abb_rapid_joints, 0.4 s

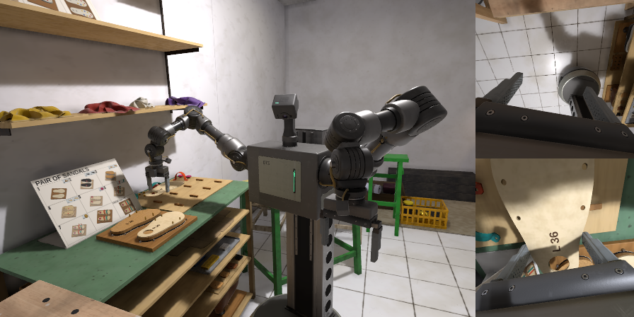R joints -3 123 -11 108 -67 27 87, 345 -603 102, 0 -1 -100, -40 92 -1, 93. L joints -25 137 29 105 -72 38 134, 456 439 191, 0 0 -100, 0 -100 0, 110. Torso joints 613. Base. Camera 1096 707 568, -70 -68 -22, -69 72 -5
T_ROB_R: MoveAbsJ [-2.6,123.0,-10.7,107.9,-66.7,26.8,87.4], vmax, fine, tool0;
T_ROB_R: g_MoveTo 93.0;
T_ROB_L: MoveAbsJ [-24.8,137.2,28.6,105.3,-71.7,38.5,133.9], vmax, fine, tool0;
T_ROB_L: g_MoveTo 110.0;
Set_torso [613.3];
Set_base [0.0,0.0,0.0];

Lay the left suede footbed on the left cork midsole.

T_ROB_R: MoveAbsJ [-24.6,129.7,10.2,104.2,-60.8,29.3,101.2], vmax, fine, tool0;
T_ROB_R: g_MoveTo 83.1;
T_ROB_L: MoveAbsJ [-24.9,137.1,28.6,105.3,-71.6,38.4,134.0], vmax, fine, tool0;
Set_torso [614.2];
